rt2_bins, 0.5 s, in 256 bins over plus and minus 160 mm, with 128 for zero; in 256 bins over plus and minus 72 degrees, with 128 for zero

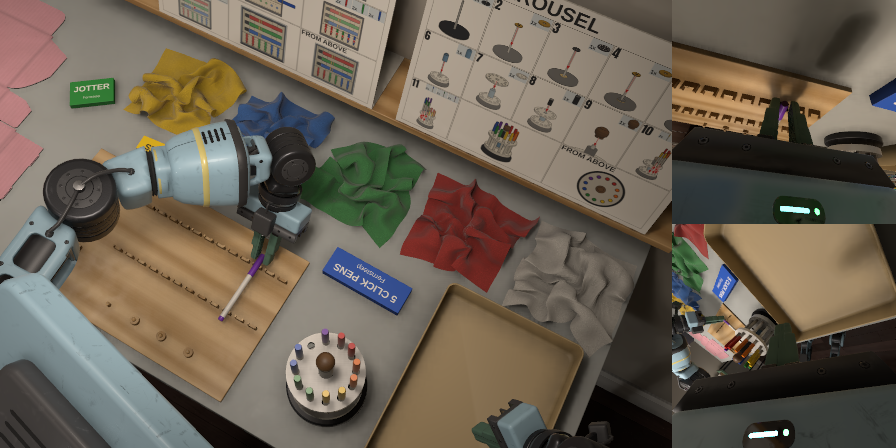R 625 -159 169, -10 51 -86, -11 -86 -50, 0. L 557 292 31, -47 -19 -86, 39 -92 -1, 14. Base. Camera 380 -150 1163, 25 33 -91, 80 -60 0

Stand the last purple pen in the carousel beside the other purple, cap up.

0 128 128 128 128 128 128 254 128 128 125 128 128 128 255 128 128 128
